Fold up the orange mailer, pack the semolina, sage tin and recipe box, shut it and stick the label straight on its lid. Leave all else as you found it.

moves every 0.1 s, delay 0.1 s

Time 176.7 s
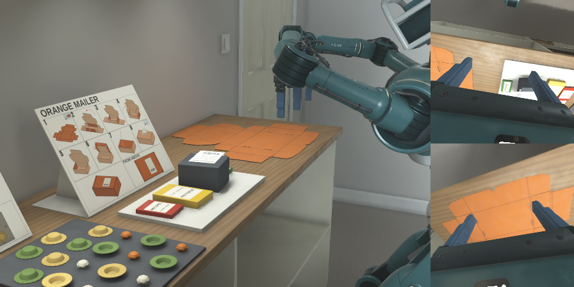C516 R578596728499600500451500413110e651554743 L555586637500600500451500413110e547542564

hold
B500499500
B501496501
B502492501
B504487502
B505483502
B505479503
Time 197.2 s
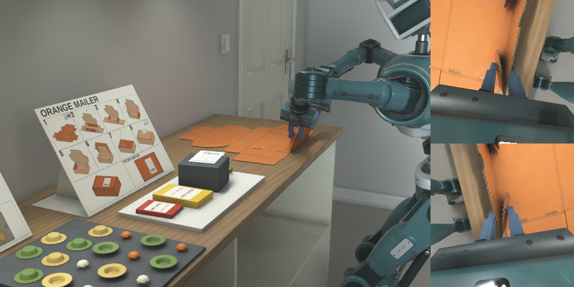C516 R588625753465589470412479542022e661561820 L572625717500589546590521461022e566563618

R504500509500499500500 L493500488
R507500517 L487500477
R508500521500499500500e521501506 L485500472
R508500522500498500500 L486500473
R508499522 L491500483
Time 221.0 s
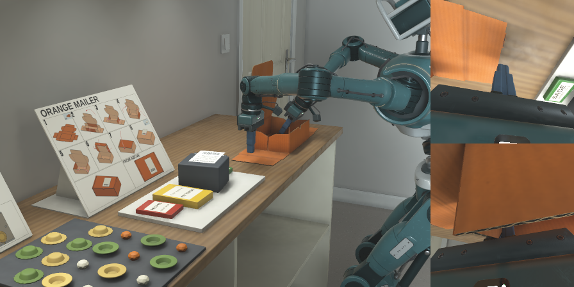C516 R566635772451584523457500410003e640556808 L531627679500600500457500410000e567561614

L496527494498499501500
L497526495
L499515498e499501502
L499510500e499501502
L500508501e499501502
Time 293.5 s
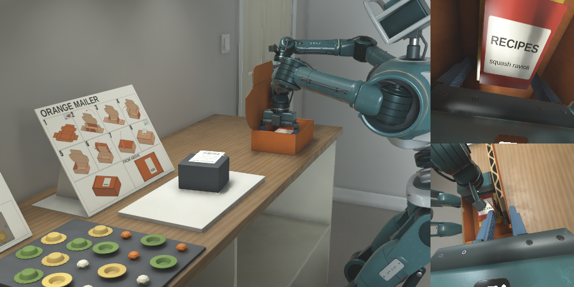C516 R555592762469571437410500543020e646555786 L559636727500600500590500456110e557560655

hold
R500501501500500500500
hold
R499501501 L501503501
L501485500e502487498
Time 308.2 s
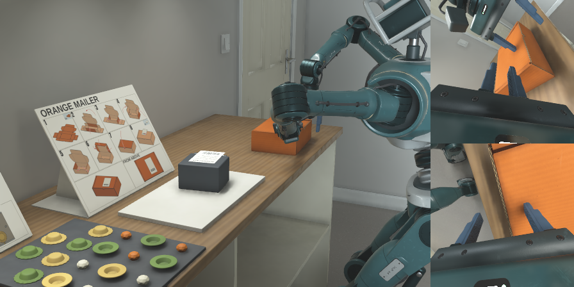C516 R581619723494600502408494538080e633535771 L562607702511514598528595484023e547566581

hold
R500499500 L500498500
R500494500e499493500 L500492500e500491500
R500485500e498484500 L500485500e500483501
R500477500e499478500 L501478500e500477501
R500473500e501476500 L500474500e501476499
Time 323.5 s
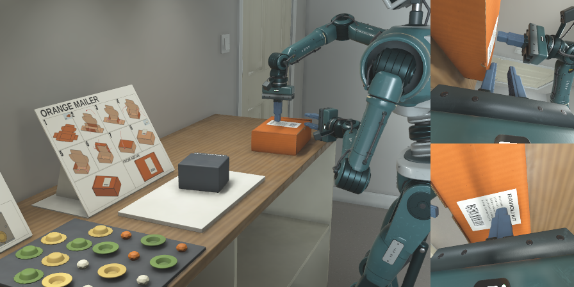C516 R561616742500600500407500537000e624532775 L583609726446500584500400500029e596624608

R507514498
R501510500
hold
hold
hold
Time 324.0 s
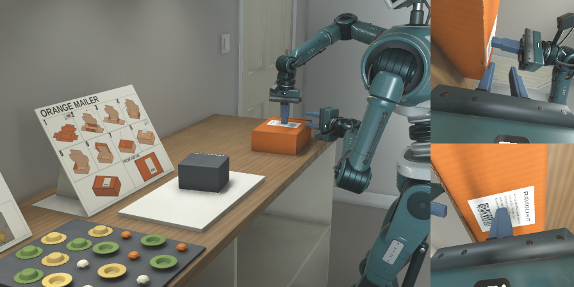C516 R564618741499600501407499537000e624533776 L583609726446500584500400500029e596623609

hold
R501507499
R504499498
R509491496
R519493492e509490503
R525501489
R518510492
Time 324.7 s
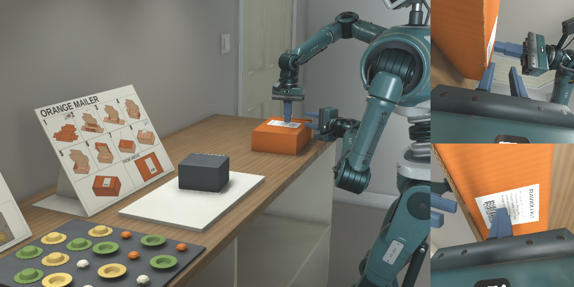C516 R569616739500600501407500537000e627531777 L582609726446500584500400500029e596624609

R506514498
R501510500
hold
hold
hold
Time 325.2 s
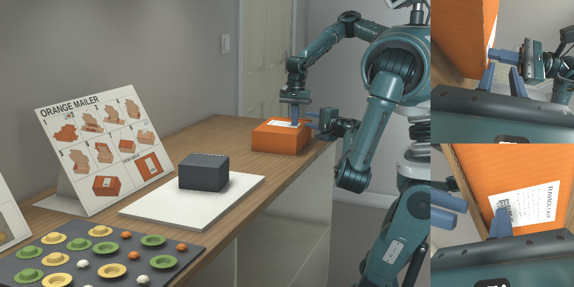C516 R573619738499600501407499537000e628531778 L583609726446500584500400500029e596623609

hold
R501505500500500499540
R501486500500500499540
R502465501500500499540 L499500500500500500522
R499457508500500500540 L500496500
R497463515500500500540 L501493500
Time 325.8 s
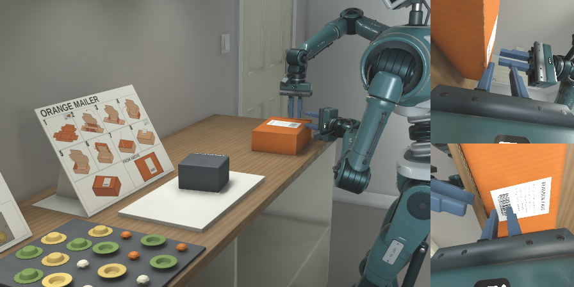C516 R574607739500600501407499537026e632526779 L583609726446500584500400500040e596624609

R496467520499500499540e514488502 L500492500
R496470520499500499540e512489501 L499492500
R498482512500500500540
R499494504500500500537
hold
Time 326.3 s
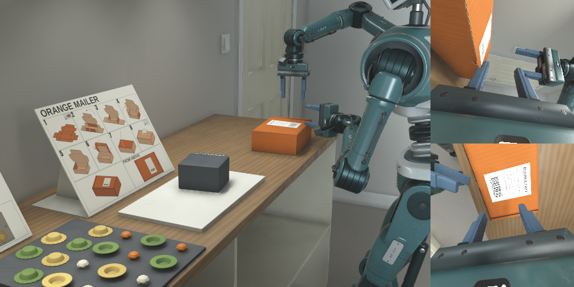C516 R572595746500600500407500537067e637522779 L582606726445500584500400500051e595624609

hold
L501500500
hold
B496500500
B484500500
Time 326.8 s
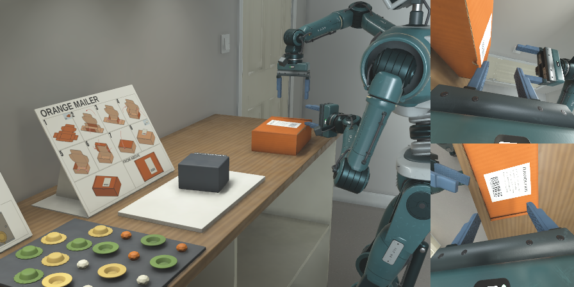C516 R572595746500600500407500537090e638522779 L583606726446500584500400500051e596624609

B468500500
B454500500
B448500500
B449500499
B458500499
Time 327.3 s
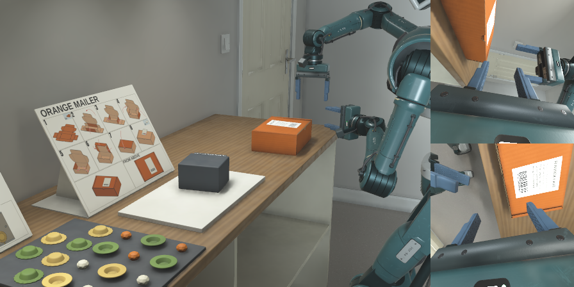C516 R591595737500600500407500537090e653522772 L602606717446500584500400500051e612624602

B472500500
hold
hold
hold
hold
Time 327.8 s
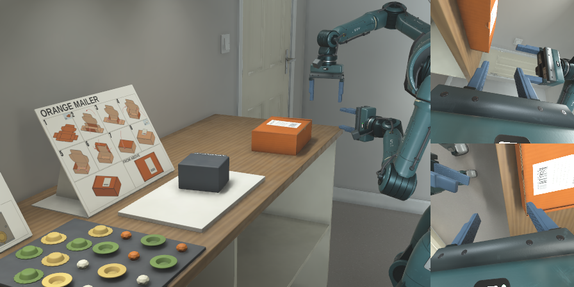C516 R599595734500600500407500537090e665522767 L610606714446500584500400500051e623624597

hold
L500500500
hold
hold
hold
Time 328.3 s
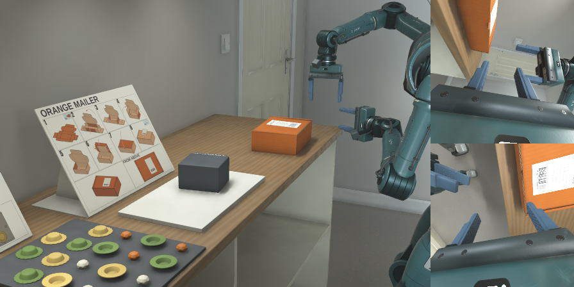C516 R599595734500600500407500537090e665522767 L610606714446500584500400500051e623624597

hold
hold
hold
hold
hold
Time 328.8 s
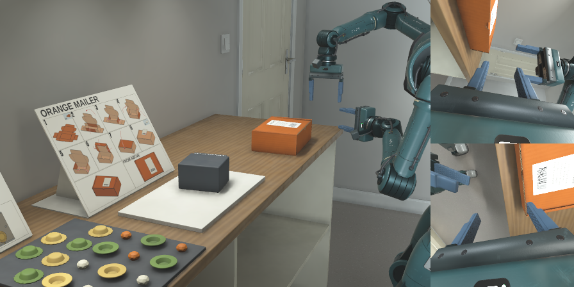C516 R599595733500600500407500537090e665522767 L610606713446500584500400500051e623624597

hold
hold
hold
hold
hold
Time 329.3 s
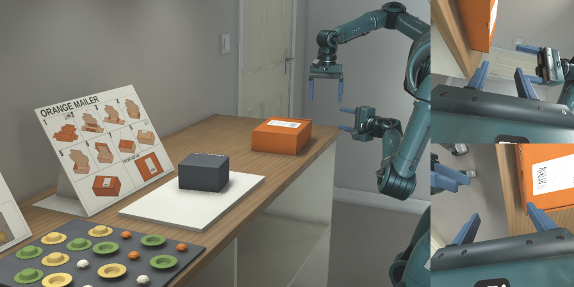C516 R599595733500600500407500537090e665522767 L610606713446500584500400500051e623624597

done
